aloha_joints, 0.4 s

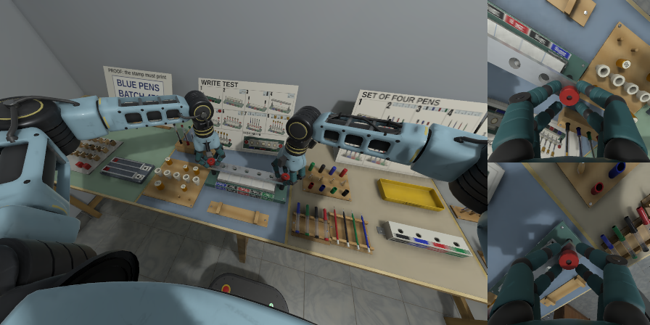R joints 97 19 -105 88 97 -78 -161, 480 -35 104, 0 0 -100, -66 -75 0, 20, tips 19 -18 131, 19 18 131, -19 18 131, -19 -18 131. L joints 100 54 -107 102 -87 79 167, 480 242 106, 0 0 -100, -50 86 0, 20, tips 18 18 131, 19 -18 131, -19 -18 131, -19 18 131. Torso joints 653. Base. Head 15 50. Camera 129 21 566, 62 17 -77, 26 -97 0
[1.737, 0.940, -1.871, 1.785, -1.513, 1.387, 2.923, 0.18, 0.018, 0.018, 0.131, 0.019, -0.018, 0.131, -0.019, -0.018, 0.131, -0.019, 0.018, 0.131, 1.702, 0.334, -1.834, 1.541, 1.701, -1.354, -2.818, 0.18, 0.019, -0.018, 0.131, 0.019, 0.018, 0.131, -0.019, 0.018, 0.131, -0.019, -0.018, 0.131, 0.653, 0.000, 0.000, 0.000, 0.263, 0.871]

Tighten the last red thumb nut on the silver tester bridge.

[1.733, 0.939, -1.868, 1.783, -1.513, 1.388, 2.824, 0.09, 0.018, 0.015, 0.131, 0.019, -0.011, 0.131, -0.019, -0.009, 0.131, -0.019, 0.012, 0.131, 1.702, 0.331, -1.837, 1.538, 1.703, -1.353, -2.717, 0.03, 0.019, -0.009, 0.131, 0.019, 0.009, 0.131, -0.019, 0.010, 0.131, -0.019, -0.010, 0.131, 0.653, 0.000, 0.000, 0.000, 0.263, 0.870]
